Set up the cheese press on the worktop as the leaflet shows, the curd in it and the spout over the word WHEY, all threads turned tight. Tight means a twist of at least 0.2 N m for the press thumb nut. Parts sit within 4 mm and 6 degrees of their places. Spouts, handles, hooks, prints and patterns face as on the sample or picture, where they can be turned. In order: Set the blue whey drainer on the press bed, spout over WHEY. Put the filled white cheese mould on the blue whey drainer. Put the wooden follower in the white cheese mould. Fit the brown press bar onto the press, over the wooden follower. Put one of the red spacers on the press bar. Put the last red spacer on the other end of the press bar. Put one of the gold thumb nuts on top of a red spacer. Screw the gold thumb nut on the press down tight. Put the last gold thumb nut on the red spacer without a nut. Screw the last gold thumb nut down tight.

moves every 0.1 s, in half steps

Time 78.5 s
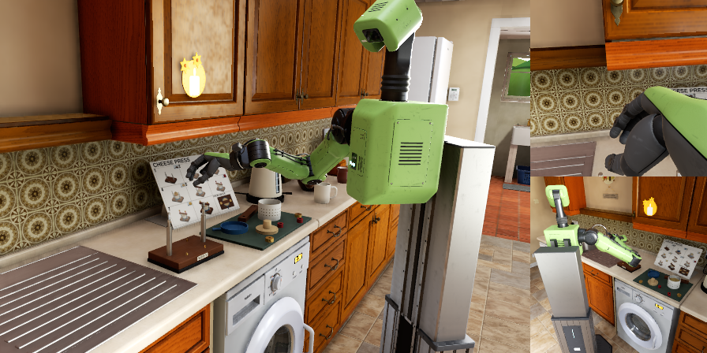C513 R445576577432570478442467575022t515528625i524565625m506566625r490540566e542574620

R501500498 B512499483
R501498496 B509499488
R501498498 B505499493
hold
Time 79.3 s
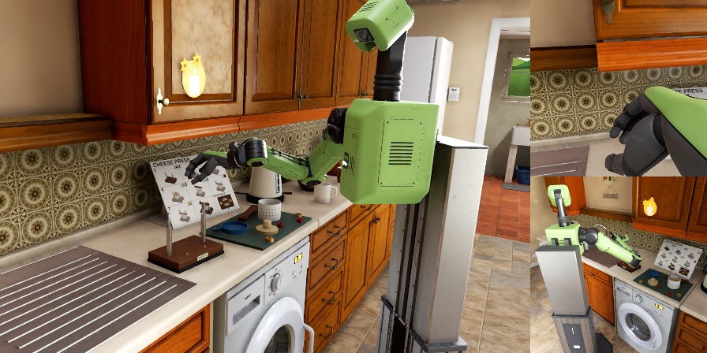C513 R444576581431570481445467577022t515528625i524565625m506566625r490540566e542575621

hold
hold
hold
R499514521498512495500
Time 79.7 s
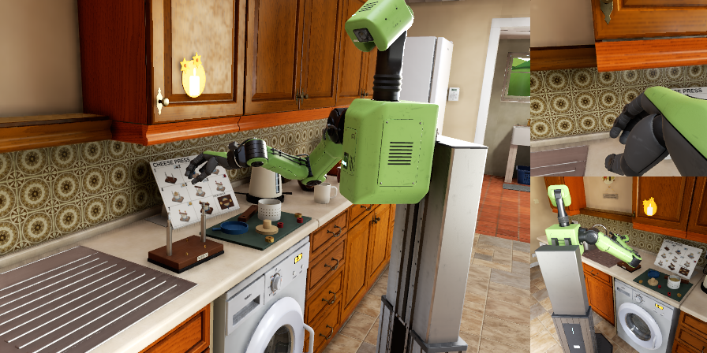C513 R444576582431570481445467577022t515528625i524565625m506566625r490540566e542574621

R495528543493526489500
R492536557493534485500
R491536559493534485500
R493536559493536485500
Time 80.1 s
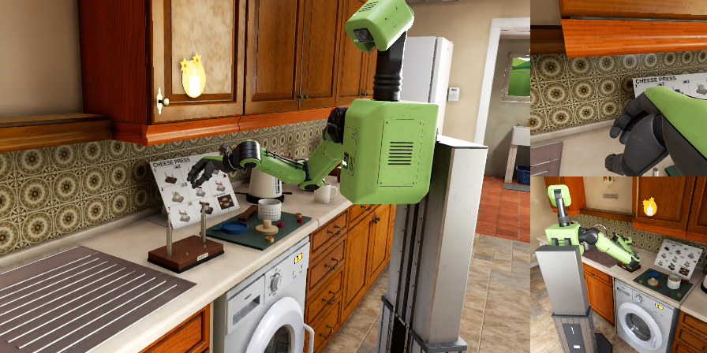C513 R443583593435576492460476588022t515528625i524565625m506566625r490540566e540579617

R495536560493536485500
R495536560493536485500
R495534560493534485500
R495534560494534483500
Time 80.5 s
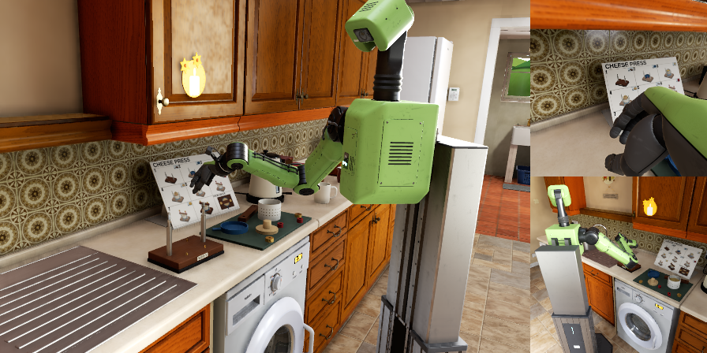C513 R442591606443582502482485597022t515528625i524565625m506566625r490540566e535582613

R497534561494534483500
R498536559491536484500
R500534558491536484500
R503536556491534484500
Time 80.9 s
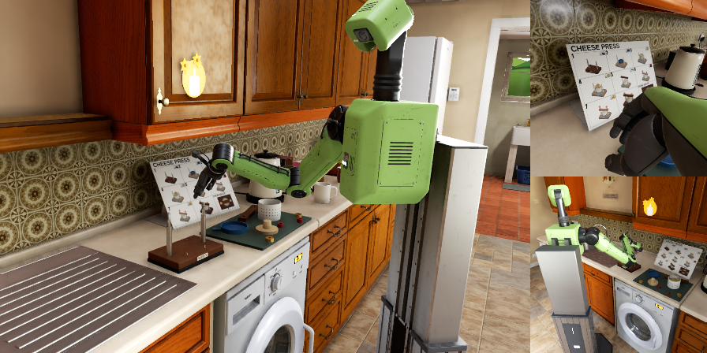C513 R442599618455589510506492600022t515528625i524565625m506566625r490540566e529583609

R506538553491534484500
R511540551491534484500
R516542549492534482500
R519544546492534482500
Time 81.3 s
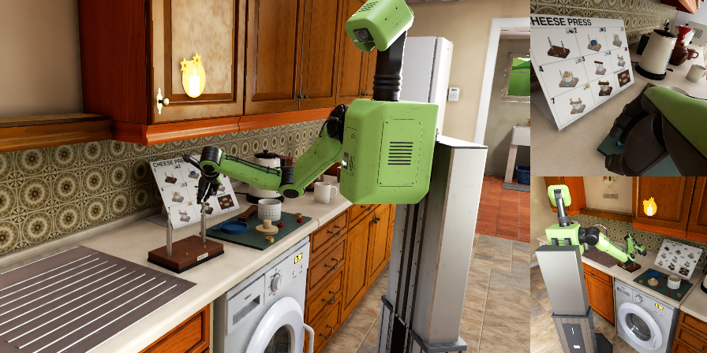C513 R444608629469594512529497596022t515528625i524565625m506566625r490540566e523582606

R523546542491534484500
R525546541491534484500
R525546541492532482500
R527548542489532483500
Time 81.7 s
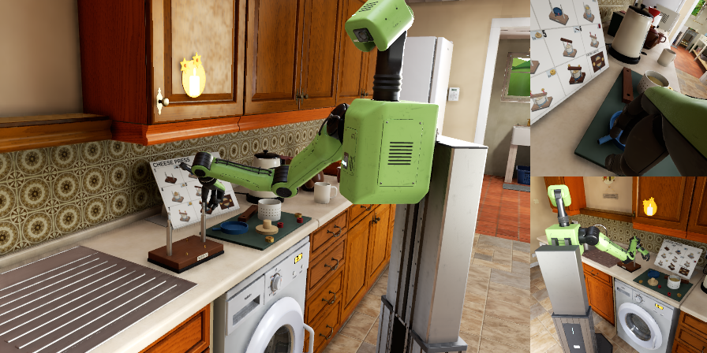C513 R450618638484598511551499586022t515528625i524565625m506566625r490540566e518581604

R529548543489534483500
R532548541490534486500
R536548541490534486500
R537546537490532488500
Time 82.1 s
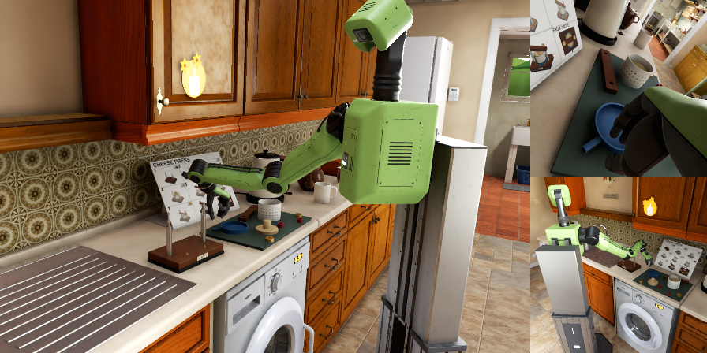C513 R457628646498600505571498571022t515528625i524565625m506566625r490540566e510577602

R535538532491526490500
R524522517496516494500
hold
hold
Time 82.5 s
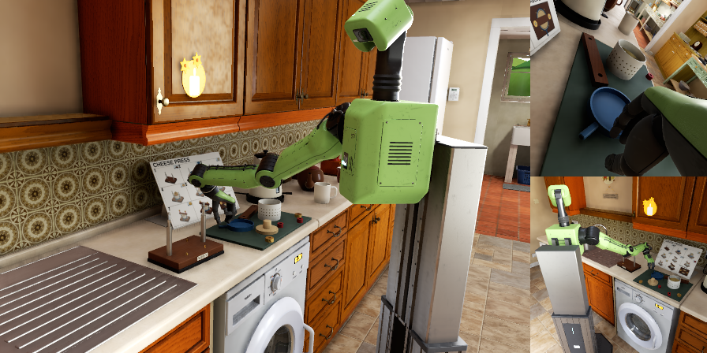C513 R462634650502600501579498561022t515528625i524565625m506566625r490540566e506573601

hold
hold
B500500496
B500500492
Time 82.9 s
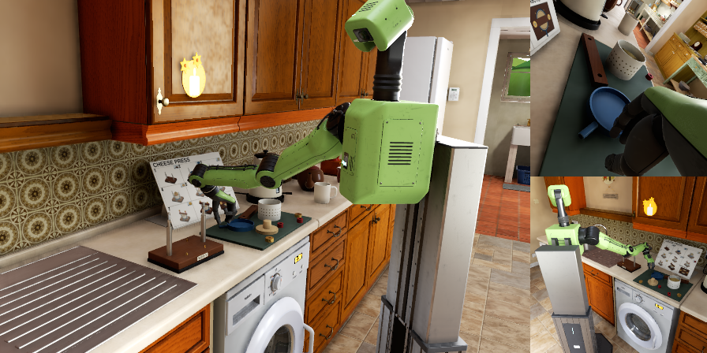C513 R462634650502600501579498561022t515528625i524565625m506566625r490540566e506573601

B499500492
hold
hold
R500500500500500500500
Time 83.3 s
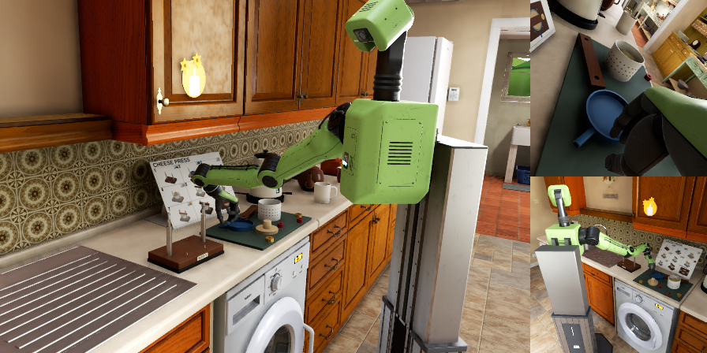C513 R465634652502600501580498560022t515528625i524565625m506566625r490540566e508573602

R498500499
hold
hold
R501498503
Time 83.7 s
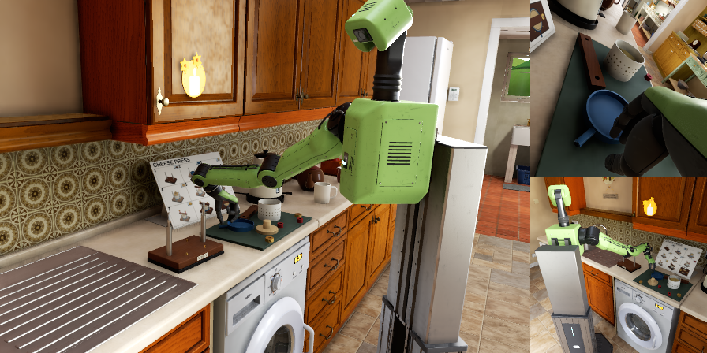C513 R464634652502600501580498560022t515528625i524565625m506566625r490540566e508573602

R506490513
R510484525501500498500
R515494529
R516510527
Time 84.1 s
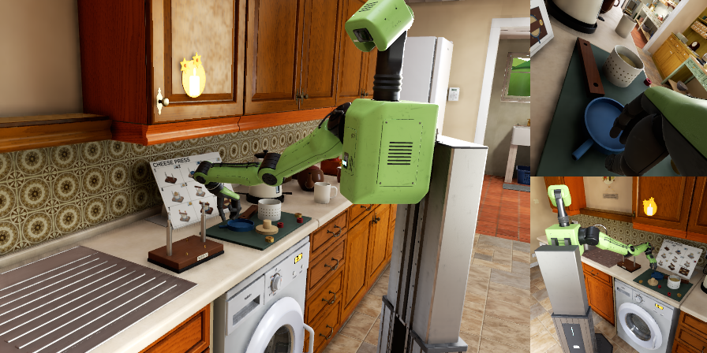C513 R466632656503600501580497560022t515528625i524565625m506566625r490540566e508571604

R511510517500498500500
hold
R500500500500500500500
hold
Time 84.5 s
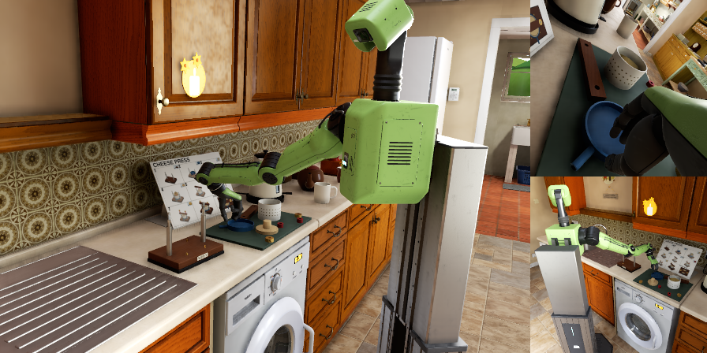C513 R468633659503600501579497561022t515528625i524565625m506566625r490540566e508571605

hold
R497516501499502504500
R497532501498502506500
R498536499499500504500
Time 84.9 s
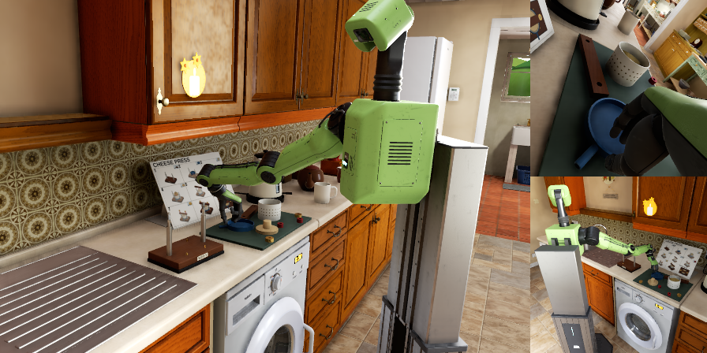C513 R467637659501600500580499560022t515528625i524565625m506566625r490540566e507570604

R501530498501496503500e500508494
R503522499501494503500
R503514499500494500500
R503510497500496500500
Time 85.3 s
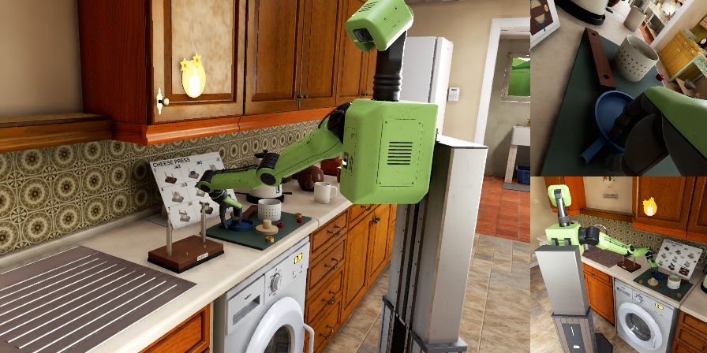C513 R468642659500600500578500562022t515528625i524565625m506565625r490540566e507571603

hold
hold
Rt500506500i500498501m500497501
Ri500497501m500496501
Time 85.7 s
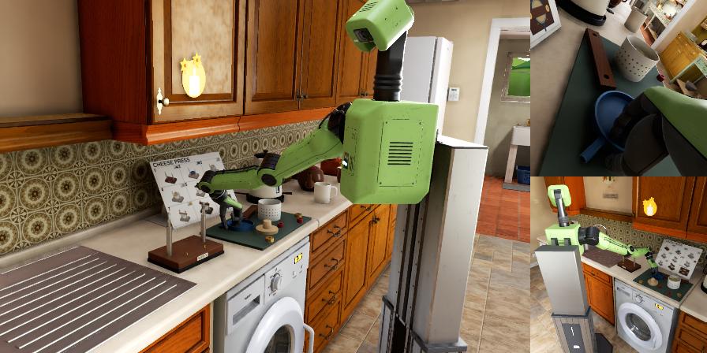C513 R468642659500600501578500563020t515530625i524564625m506565625r490540566e507572603

Rt500506500i500496500m500495500
Rt500506500i500494500m500494500
Rt500505500i500494500m500495500
Rt500500499i500494500m500495500
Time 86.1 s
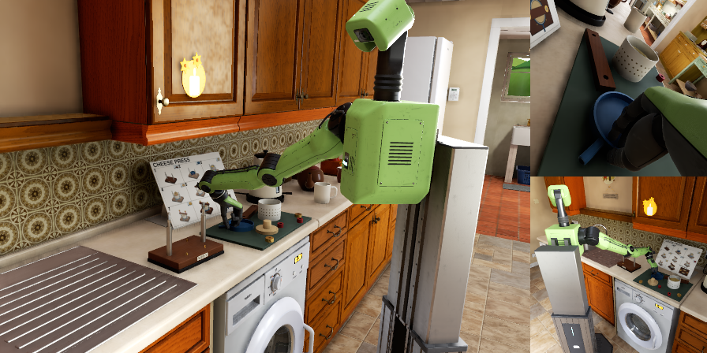C513 R468641659500600501578500563008t515536625i524560626m506558626r490540566e508572603

Ri500493499m500494499
Ri500492499
Rt501507498i499495498
Rt503524491i497490495m499492495r500500497
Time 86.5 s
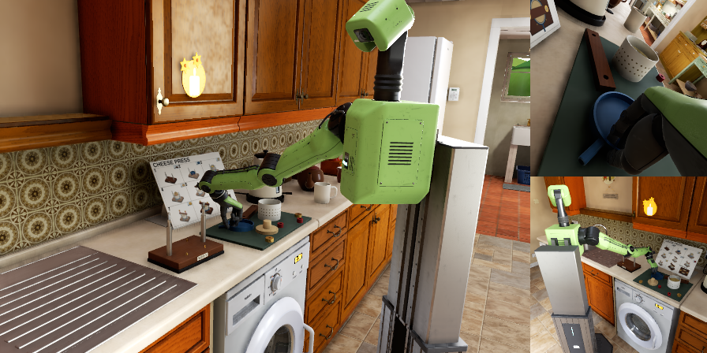C513 R468641659500600501578500563002t515535624i524552625m506553625r490540566e508572603

Rt505537482i496485492m499485491
Rt506539479i496483491m499483489r500500497
Rm499482489r500500497
Rr500500497
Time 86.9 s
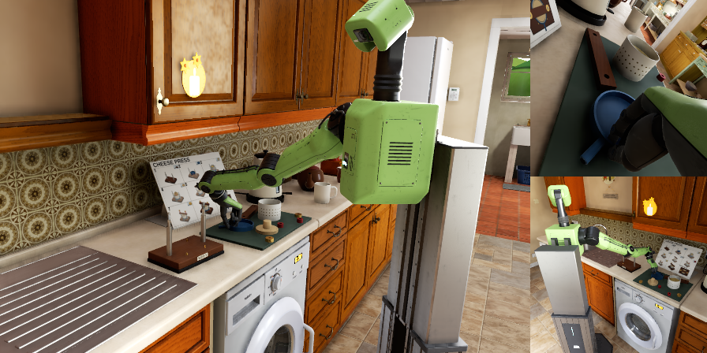C513 R468642658500600500578500563000t515539624i523552624m506553624r490540562e507572603

Rt505537479i496482491r500500497
Rr500501497
hold
R500502500r500501497
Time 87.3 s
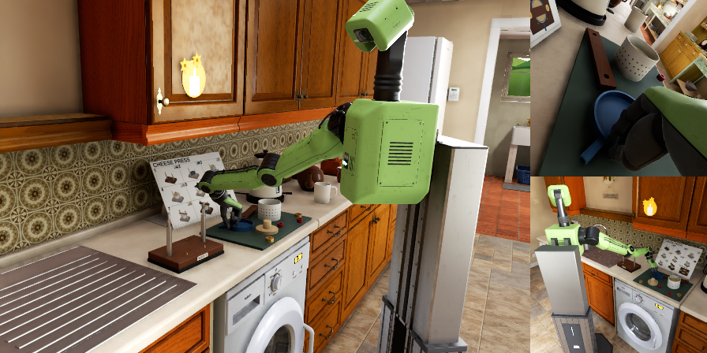C513 R468642658500600500578500563000t515539624i524552624m507552624r490541559e507572603

R500488500498506499500
R496470499498514499500
R491442495500520500500i495483491m498481488r500501499
R486422486501518498500
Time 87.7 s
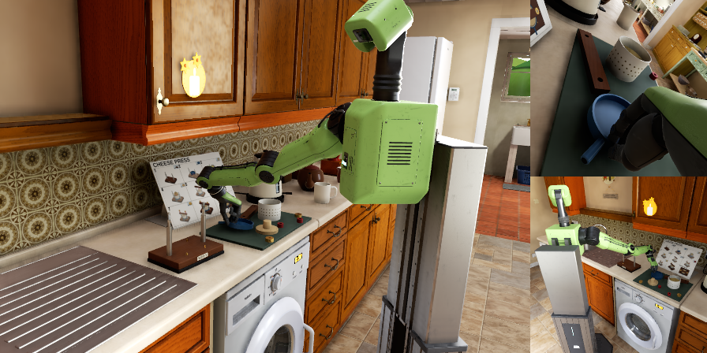C513 R467636658500600500583500556000t515540623i524552625m507553625r490542556e506569604

R474426473499496497500
R463446461498474499500
R460464453498462499500
R462472454497460501500
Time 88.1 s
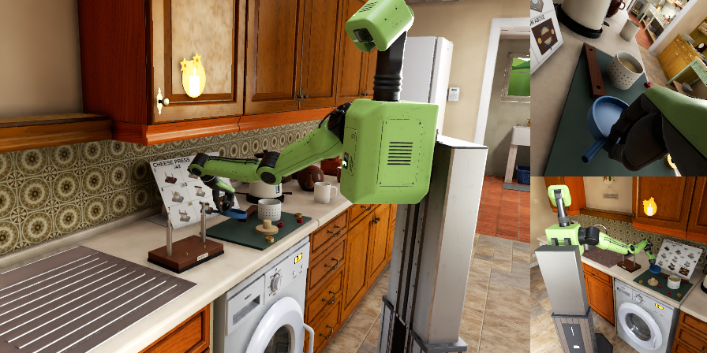C513 R460624651501600499575500566000t515540623i524552625m506553625r490543556e508571604

R465476455497460501500
R468476454497460501500
R468476454499460504500
R468476454499460504500
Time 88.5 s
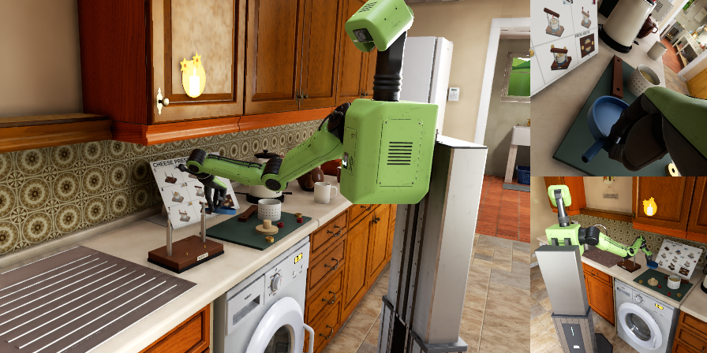C513 R452619642500600498553502585000t515540623i524552625m506553625r490543556e511576603

R470476455499462504500
R470474453499462504500
R471474451500460504500
R471474451500460504500
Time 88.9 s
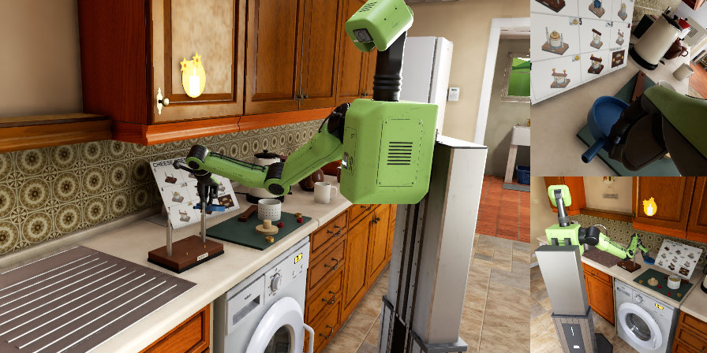C513 R446613632498600497526504596000t515540623i524552625m506553625r490543556e513579601

R472474449500460504500
R472474449500462504500t504536479m498480486r500501500
R473474447500460504500
R475474446502460505500
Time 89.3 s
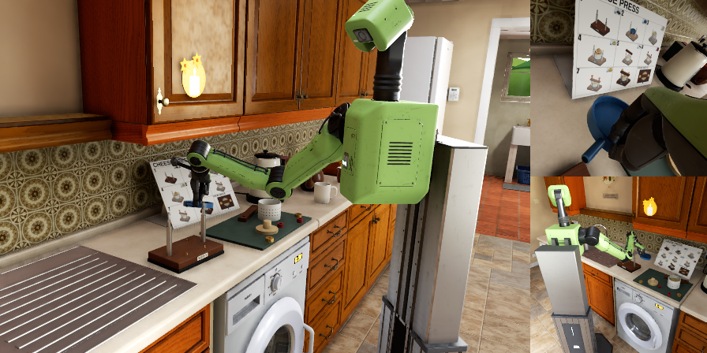C513 R440608622495600496497504600000t515540623i524552625m507553625r490543556e514582599

R478474445502460505500
R478474443502462505500
R480474439502462505500
R481474436502460505500
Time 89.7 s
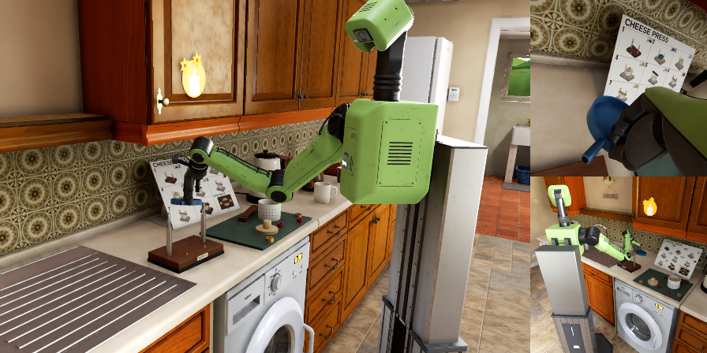C513 R435603610493600497469501595000t515540623i524552625m507553625r490543556e514584596

R484474434504460506500
R485474431504460506500
R490474430505462504500t504535480i495483492
R491474426505460504500
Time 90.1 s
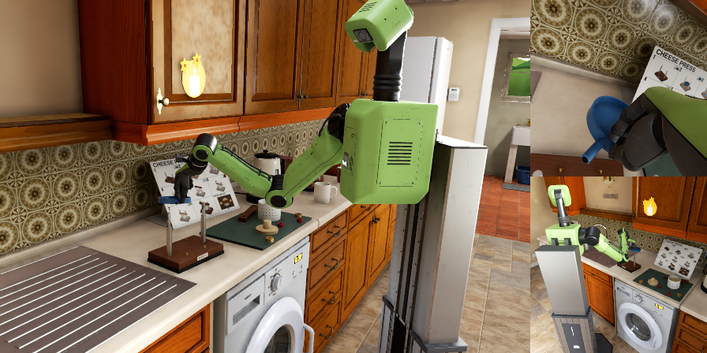C513 R432597596490600498443496582000t515540623i525552625m507553625r490543556e514588591

R492476424504460506500
R493480421504462506500i494485492m497479485
R496482420504462506500
R497484420504460506500i496483491m497479486
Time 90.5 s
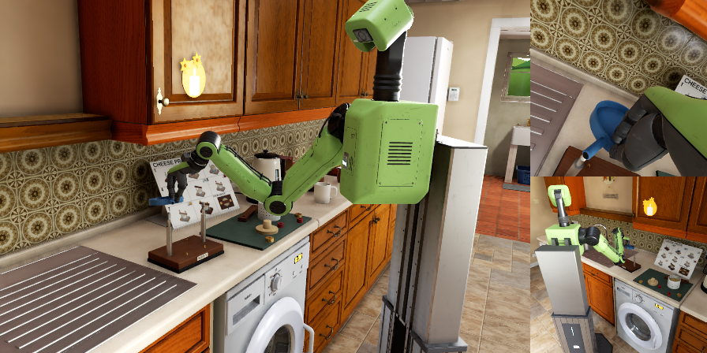C513 R430593580487599498422491563000t515541623i517554625m506552624r490543556e513591583

R498488418504460506500i501478489
R499492415504460506500
R499496415504462506500t502534481i497479489
R500498413504462506500i496482491
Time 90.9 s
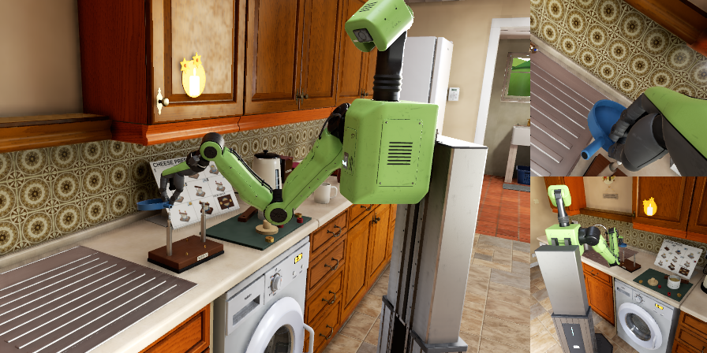C513 R429591565484599498410487541000t516541623i524553625m507553625r490543556e513595573

R501502411504462508500
R502504407505460508500
R505508406505460508500
R504510403504462508500
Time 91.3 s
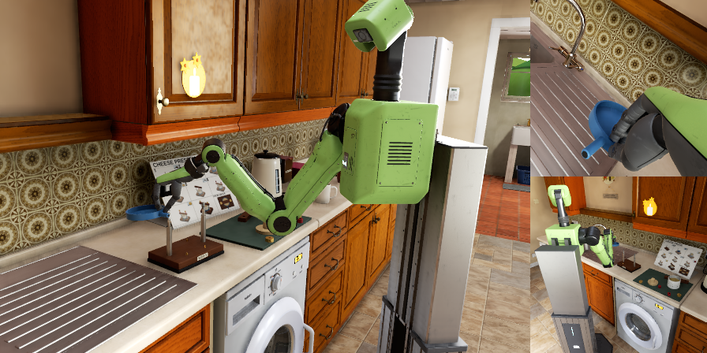C513 R429592544480598497403480510000t516541623i522553625m507553625r490543556e515599559

R505512400504462506500
R507512400506462507500
R506510413505466508500
R505508429504474508500
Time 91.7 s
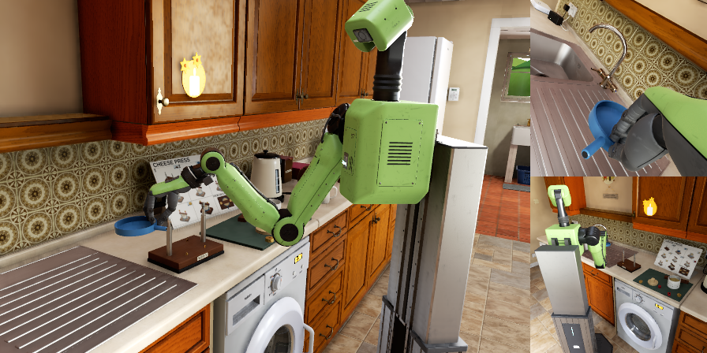C513 R429595525476597495405475483000t516541623i522553625m507553625r490543556e518601544

R503504458500486504500
Rt501533481
R501498498500498500500
hold
